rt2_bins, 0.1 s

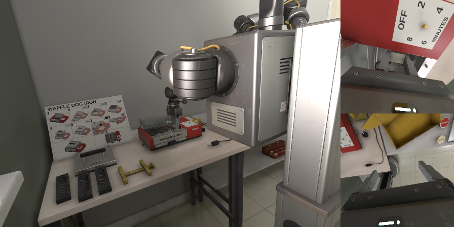R 450 -338 312, 0 0 -100, 0 -100 0, 110. L 614 15 68, 0 1 -100, -100 7 0, 35. Base. Camera -311 540 452, 85 -45 -27, -49 -87 -9

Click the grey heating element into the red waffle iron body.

0 128 128 128 128 128 128 0 127 128 125 128 128 128 255 128 128 128
